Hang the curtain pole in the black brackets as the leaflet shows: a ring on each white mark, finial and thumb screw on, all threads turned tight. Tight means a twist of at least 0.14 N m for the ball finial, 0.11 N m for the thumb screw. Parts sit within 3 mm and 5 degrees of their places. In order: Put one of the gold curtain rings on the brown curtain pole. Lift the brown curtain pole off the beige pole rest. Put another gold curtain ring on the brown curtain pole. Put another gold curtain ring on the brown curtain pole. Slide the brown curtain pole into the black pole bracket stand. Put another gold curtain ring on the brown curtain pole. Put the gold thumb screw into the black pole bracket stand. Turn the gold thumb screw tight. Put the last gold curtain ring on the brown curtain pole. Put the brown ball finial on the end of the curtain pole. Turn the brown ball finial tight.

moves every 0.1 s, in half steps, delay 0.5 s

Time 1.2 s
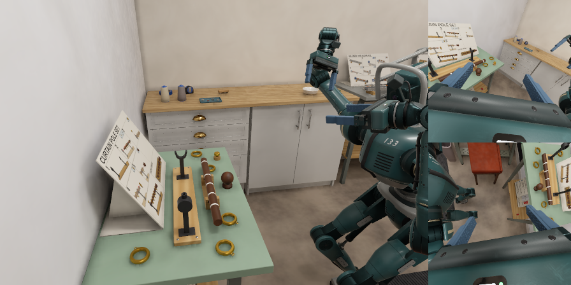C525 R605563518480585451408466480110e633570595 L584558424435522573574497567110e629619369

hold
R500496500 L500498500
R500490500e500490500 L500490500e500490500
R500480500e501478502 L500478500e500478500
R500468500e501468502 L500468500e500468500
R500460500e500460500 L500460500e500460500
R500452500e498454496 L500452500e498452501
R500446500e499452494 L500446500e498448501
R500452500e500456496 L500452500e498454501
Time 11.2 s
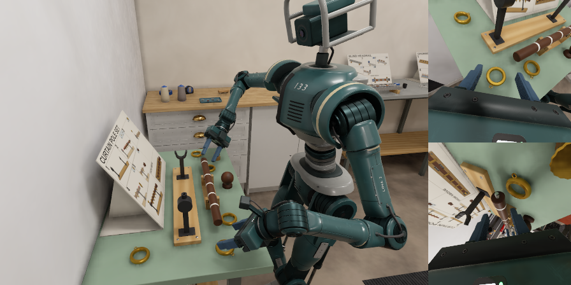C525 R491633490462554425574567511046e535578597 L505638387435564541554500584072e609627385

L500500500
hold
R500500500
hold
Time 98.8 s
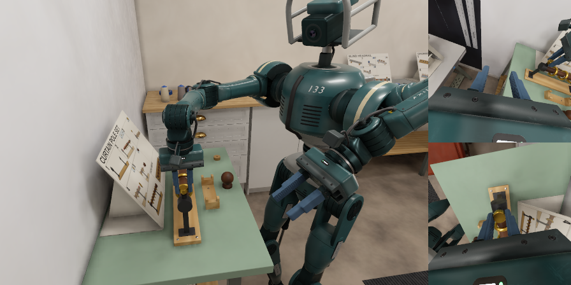C525 R478607400501600500400501498024e490558474 L531581352422557476470499595046e634504367

R499500498500612500500
R499500498499612503500
R499500498499610503500
R499500498500612500500
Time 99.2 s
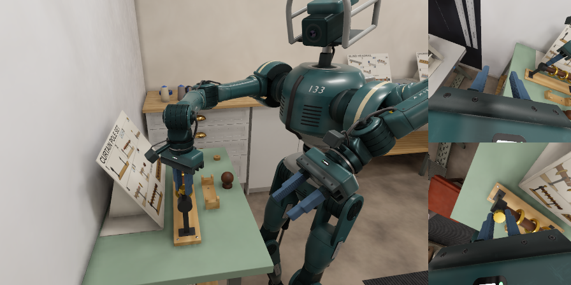C525 R478607400500600499430501572024e490559474 L531581352422557476470499595046e634504367

R499500498500612500500
R499500498498610501500
R499500498498610501500
R500500500498612501500
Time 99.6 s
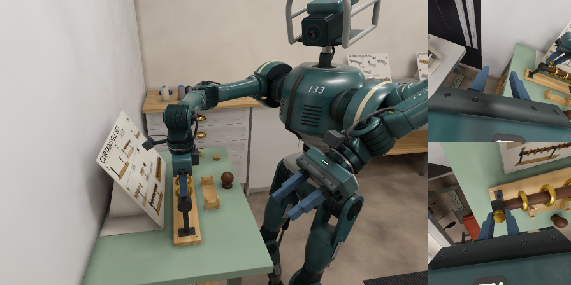C525 R478607400500600500506500600024e490559474 L531581352422557476470499595046e634504367

R500500500501588502500
R500500500500542500500
R500500500500510500500
hold
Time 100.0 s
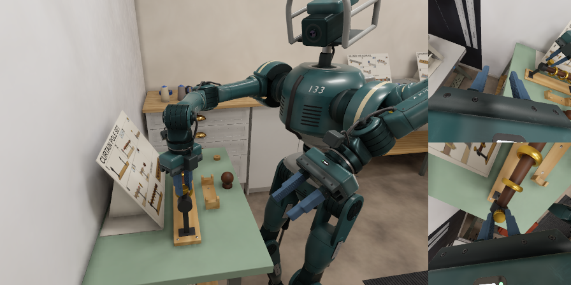C525 R478607400501600499578500563024e490560474 L531581352422557476470499595046e634504367

hold
R500500500500500500512
hold
hold
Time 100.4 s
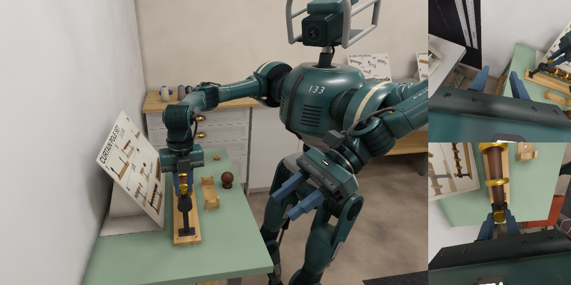C525 R478607400501600500596499528024e490560474 L531581352422557476470499595046e634504367

hold
R500500500500476500500
R500500500500432500500
R500500500500400500500
R500500500500390500500
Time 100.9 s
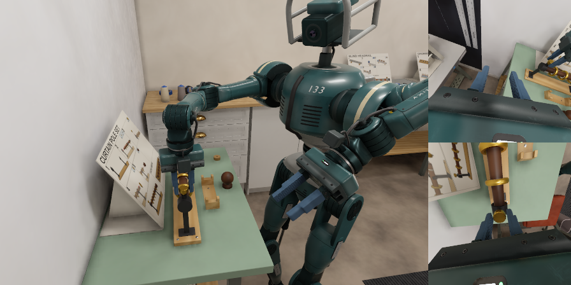C525 R478607400501600500596499528036e490560474 L531581352422557476470499595046e634504367

R500500500500388500500
R498500501502388499500
R498500501502390499500
R500500500500390500500
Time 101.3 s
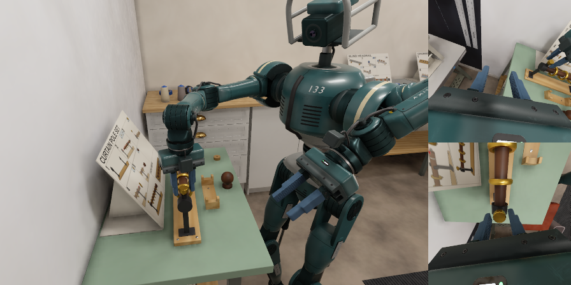C525 R478607400501600499582500558036e490560474 L531581352422557476470499595046e634504367

R500500500500388500500
R500500500500388500500e498504501
R502500499500388500500
R500500500502390499500
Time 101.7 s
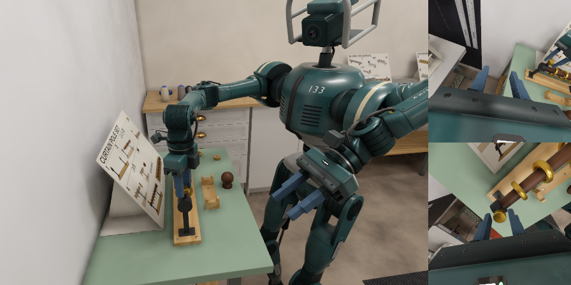C525 R478607400501600500523500597036e490559474 L531581352422557476470499595046e634504367

R500498500502390499500
R500500500499388498500
R500500500499388498500
R500500500500390500500
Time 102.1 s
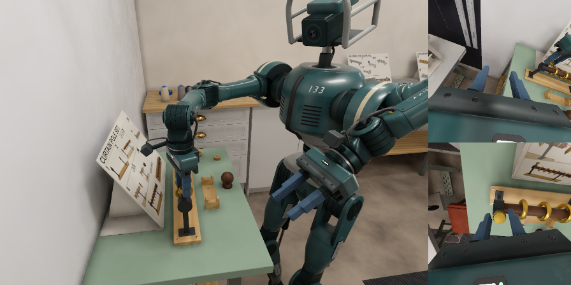C525 R478607400500600499435501576036e490559474 L531581352422557476470499595046e634504367

R499500498500390500500
R500500500502390499500
R500500500502388499500
R500500500500388500500
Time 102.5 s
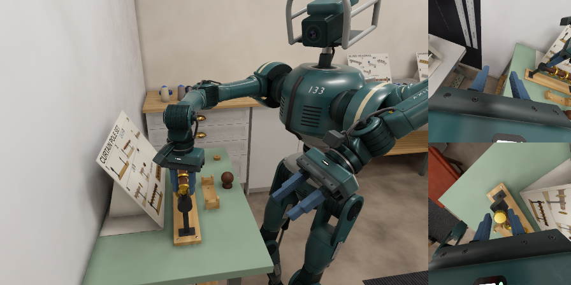C525 R478607400501600499400501504036e490558474 L531581352422557476470499595046e634504367

R500500500500390500500
R500500500502390499500
R500500500502390499500
R500500500500390500500
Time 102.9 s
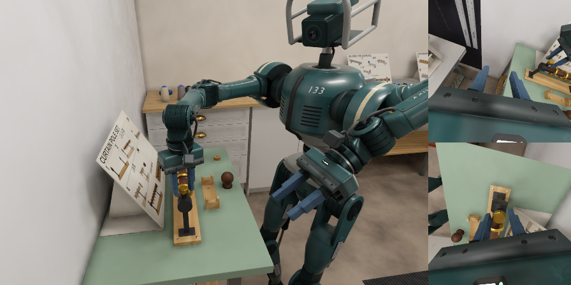C525 R478607400500600500422500437036e490558474 L531581352422557476470499595046e634504367

R498500501500390500500
R500500500502388499500
R500500500502412499500
R502500499500458500500
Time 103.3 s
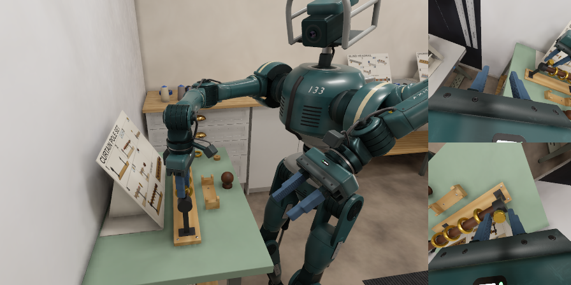C525 R478607400500600500505500400036e490557474 L531581352422557476470499595046e634504367

R500500500500490500500
hold
hold
R500500500500500500491
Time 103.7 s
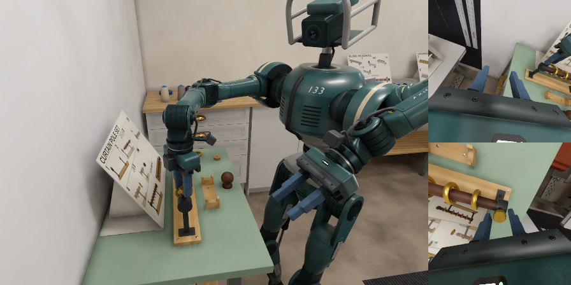C525 R478607400500600500569500428036e490557474 L531581352422557476470499595046e634504367

hold
R500500500500500500491
R500500500500500500491
hold
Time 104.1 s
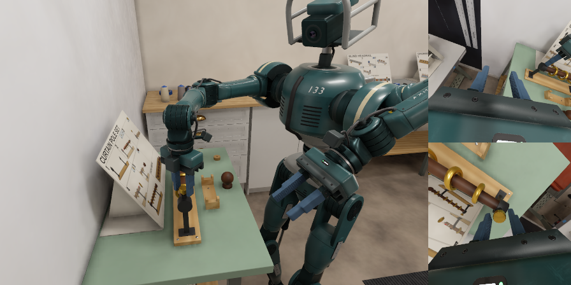C525 R478607400500600500582500442036e490557474 L531581352422557476470499595046e634504367

hold
R500500500500526500491
R500500500500570500500
R500500500498600501500
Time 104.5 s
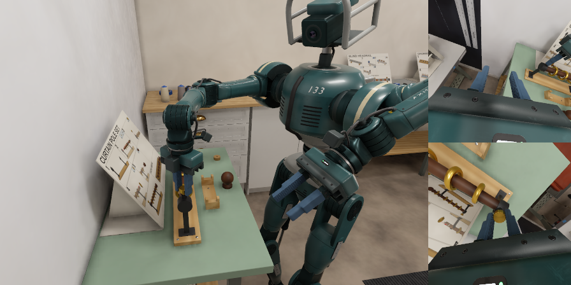C525 R478607400500600500582500443024e490557474 L531581352422557476470499595046e634504367

R500500500498608501500
R502500499498610501500
R502500499498610501500
R502500499498610501500
R502500499500612500500e501512497
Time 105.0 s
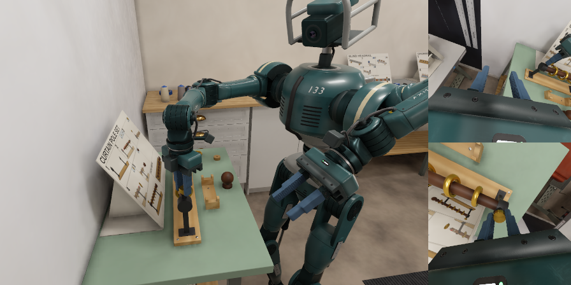C525 R478607400500600500558500419024e490557474 L531581352422557476470499595046e634504367

R501500497500612500500
R501500497498612501500
R501500497498612501500
R499500498498610501500
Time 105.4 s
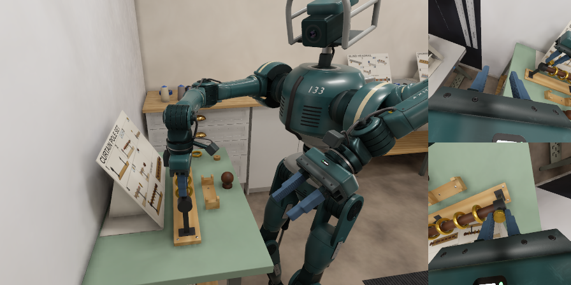C525 R478607400500600500490500400024e490557474 L531581352422557476470499595046e634504367

R499500498498612501500
R499500498498610501500
R499500498499612503500
R499500498499612503500
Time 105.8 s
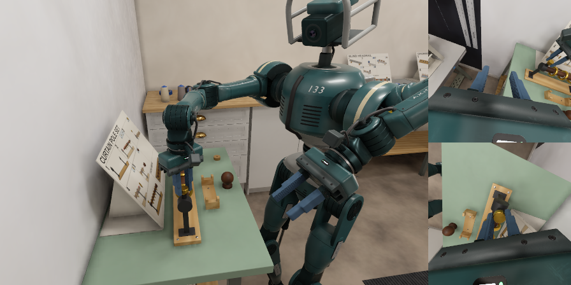C525 R478607400500600500414500448024e490559474 L531581352422557476470500595046e634504367

R499500498499612503500
R499500498499610503500
R499500498499610503500
R499500498498612501500
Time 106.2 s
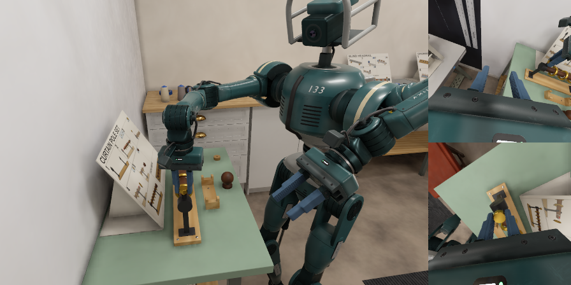C525 R478607400501600500402501518024e490559474 L531581352422557476470499595046e634504367

R499500498500610500500
R499500498500612500500
R499500498498612501500
R499500498499610503500
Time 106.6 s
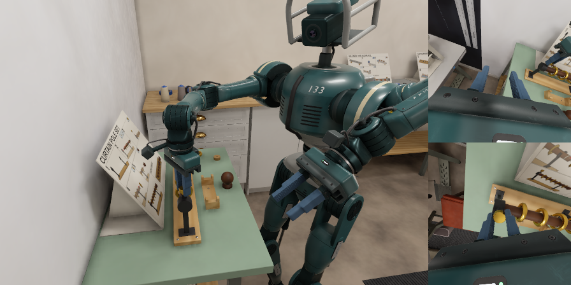C525 R478607400501600500456501590024e490560474 L531581352422557476470499595046e634504367

R499500498501610502500
R499500498500612500500
R498500501498590501500
R498500501498546501500
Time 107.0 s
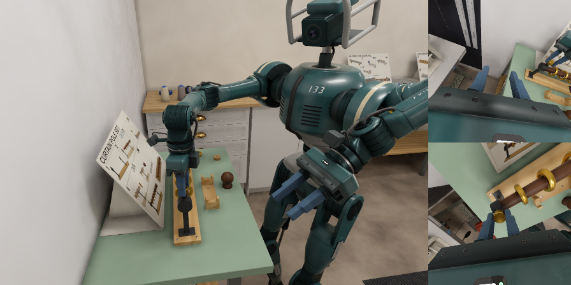C525 R478607400501600500527500596024e490560474 L531581352422557476470499595046e634504367

R500500500500512500500
hold
hold
R500500500500512500500
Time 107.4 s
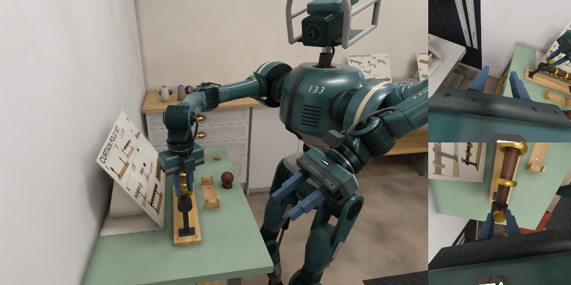C525 R478607400501600500592500539025e490561474 L531581352422557476470499595046e634504367

R500500500500522500500
R500500500500526500500
R500500500500526500500
R500500500500518500500
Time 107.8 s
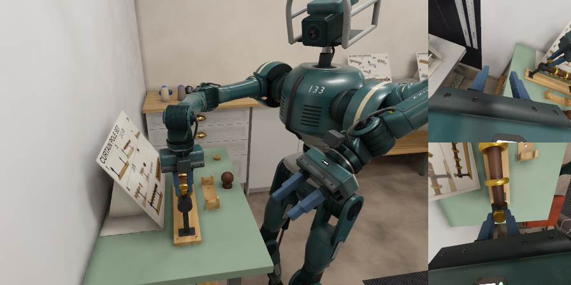C525 R478607400500600500596500528024e490561474 L531581352422557476470499595046e634504367

hold
hold
R500500500500502500540
R500500500500502500540
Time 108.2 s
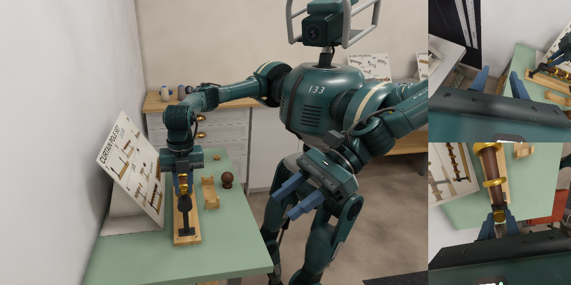C525 R478607400500600500599500515024e490561474 L531581352422557476470499595046e634504367

R500500500500502500540
R500500500500500500535
hold
hold
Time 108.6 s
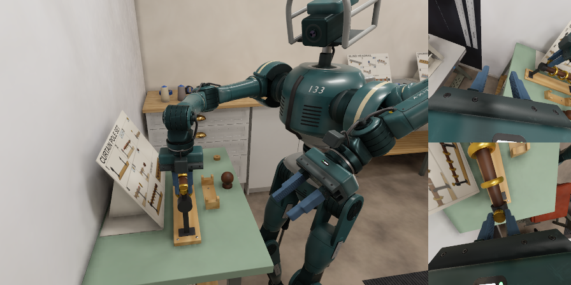C525 R478607400500600500599500510024e490561474 L531581352422557476470499595046e634504367

hold
hold
R500496500
R499474503
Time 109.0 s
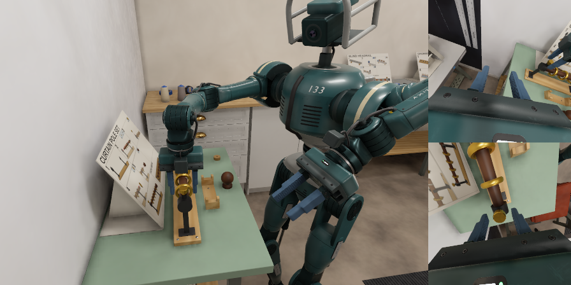C525 R478607400501600500600500510055e490561474 L531581352422557476470499595046e634504367

R500454511496494502500
R501460532490480502500
R502480558486464502500
R504500582482448504500
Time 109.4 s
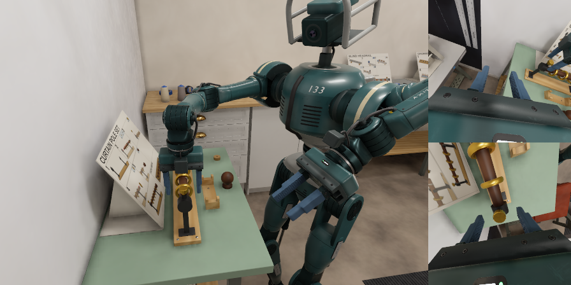C525 R478607400501600500600500510072e490561474 L531581352422557476470499595046e634504367

R507508595476438506500
R509512603474434505500
R510510607474432505500
R510510607474432505500
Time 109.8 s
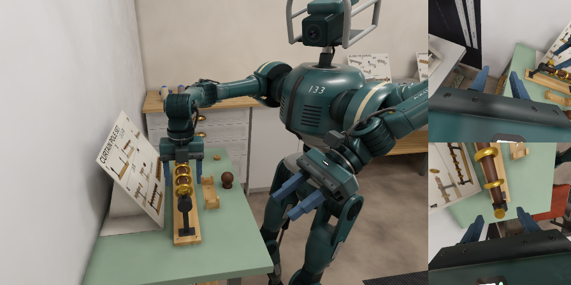C525 R478599404499600495598502520072e484559484 L531581352422557476470499595046e634504367

R510512607474432505500
R510514607476432506500
R510514607477434508500
R509516608479434512500
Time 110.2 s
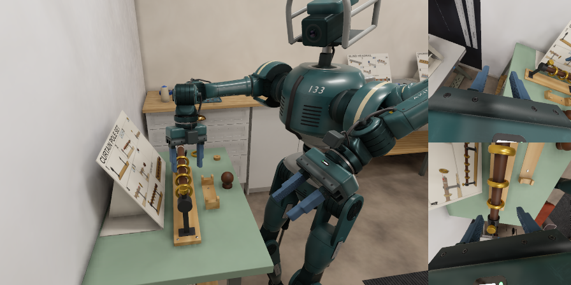C525 R479600425501597476579514559072e477566515 L531581352422557476470499595046e634504367

R507520609481438517500
R503526610484440523500
R502530608487442525500
R500534607491444530500
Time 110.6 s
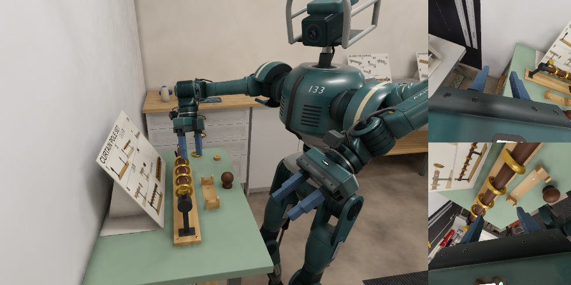C525 R481603448511591461541532586072e484571546 L531581352422557476470499595046e634504367

R497538606493446534500
R494540605494450540500
R492544604494454544500
R491546603494456546500
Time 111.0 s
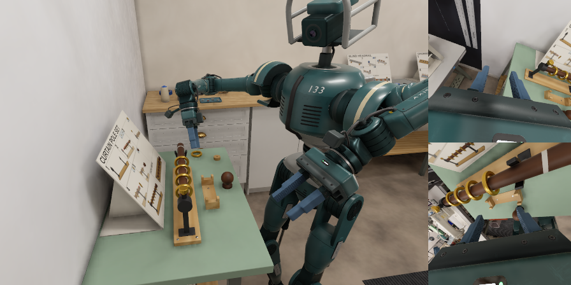C525 R481606469517588455501545589072e494570564 L531581352422557476470499595046e634504367

R488546602495458548500
R489546599495458548500e579448524
R490544596495458548500e569466517
R490540586495462544500e557484514
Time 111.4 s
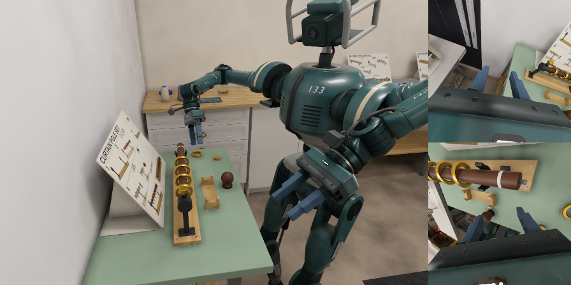C525 R480616495510589455450543575072e516556584 L531581352422557476470499595046e634504367

R492534571497470537500
R495524548496478526500
R497514532498484516500
R498508516500492509500
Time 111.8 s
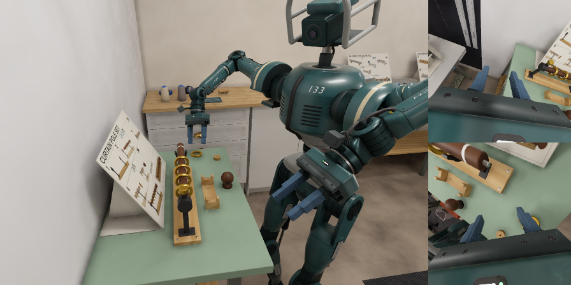C525 R478625514495588452421526556072e529546589 L531581352422557476470499595046e634504367

hold
hold
hold
hold
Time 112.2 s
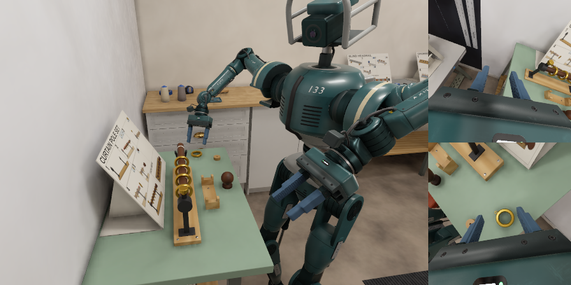C525 R476632530482582446406502535072e540545592 L531581352422557476470499595046e634504367

R499522494
R497544488
R496552486
R498548490
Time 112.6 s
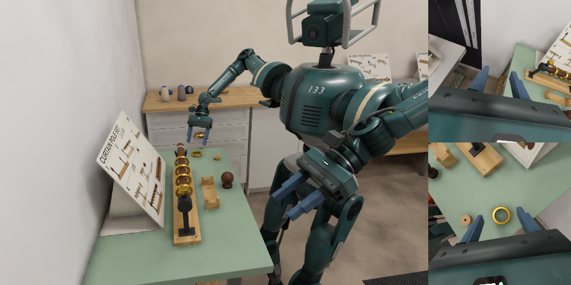C525 R475633531481582446406500533072e540546592 L531581352422557476470499595046e634504367

R499536494
R501526497
R500514500
hold
R500500500
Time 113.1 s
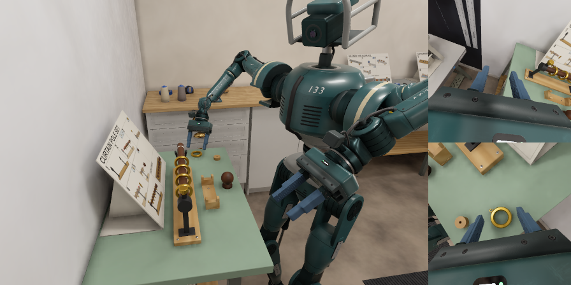C525 R475640529481582446406500533072e535548591 L531581352422557476470499595046e634504367

R499500498500498500500
hold
R500500500
hold
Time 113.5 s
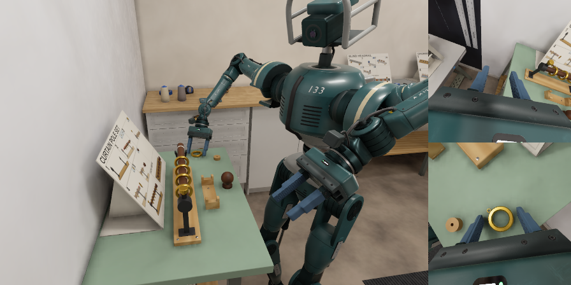C525 R475646528481582446406500533072e531551591 L531581352422557476470499595046e634504367

hold
R500500500500500500460
R500500500500500500460
R500500500500500500460
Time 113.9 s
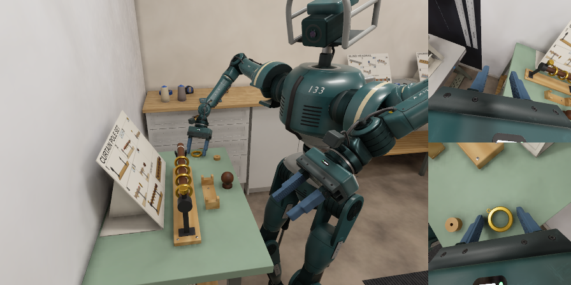C525 R475646528481582446405500532072e531551590 L531581352422557476470499595046e634504367

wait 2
R500500500500500500460
R500500500500500500460
R500500500500500500490
R500500500500500500490
R500500500500500500490 Le509512491
Le515522485
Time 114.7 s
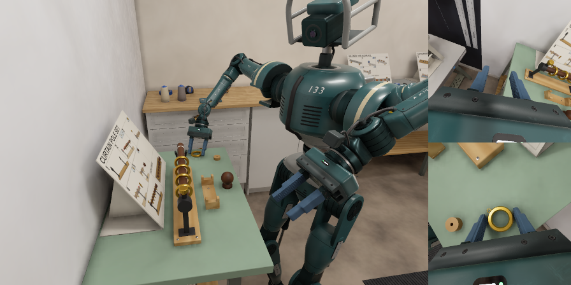C525 R475646528481582446405500532055e531551591 L531581352422557476470499595046e634504367

Le517526484
L498498501e517526484
Le516528482
Le518532481
Le520536480
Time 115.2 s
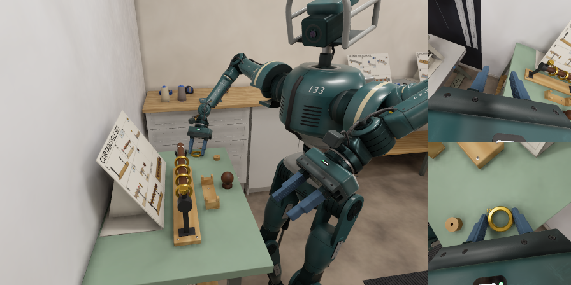C525 R475646528481582446405500532054e531551591 L531581352422557476470499595046e635506366

Le519540478
Le518544477
L500500500498500501500e518550477
Le518554477
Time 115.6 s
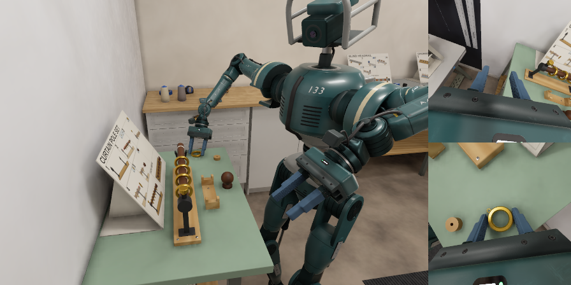C525 R475646528481582446405500532054e531551591 L531581352422558476470499595046e639512362

L498498501e517560475
Le515566476
Le514572476
L499500498e510574478
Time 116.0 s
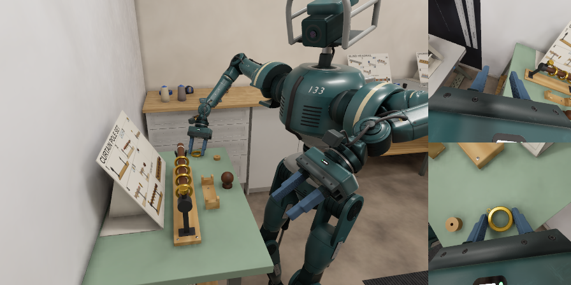C525 R475646528481582446405500532054e531551591 L531581352422558476470499595046e643522357

Le505570482
Le502564486
Le500556489
L498498501e499538492
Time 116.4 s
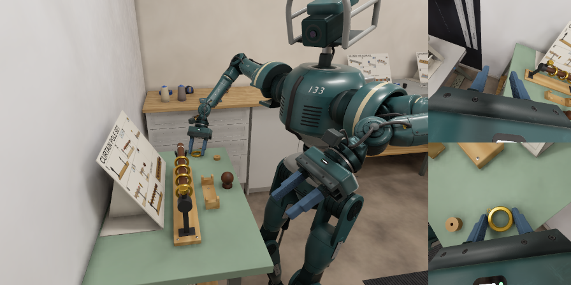C525 R475646528481582446405500532054e531551591 L531581352422557475470500595046e646536352

Le499530494
L500500500500500500500e498522496
R500496500 L499498503499502503500e501516497
R500478500501502497500 L502488514498508501500
